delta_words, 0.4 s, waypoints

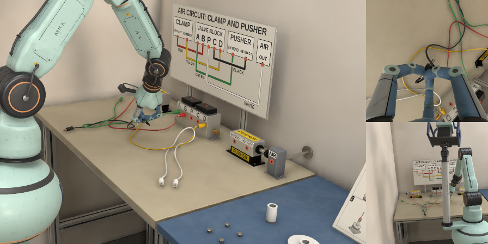R -115 578 1610, -22 89 40, 53 -24 82, 2, tips 0 -13 135, 0 0 127, -7 11 134. Base. Camera 671, 2 34 94, 100 -4 0

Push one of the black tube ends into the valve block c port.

R left 10 down 2 near 10 ccw 18 close 2t500508495i501500502m506490494 B500500500
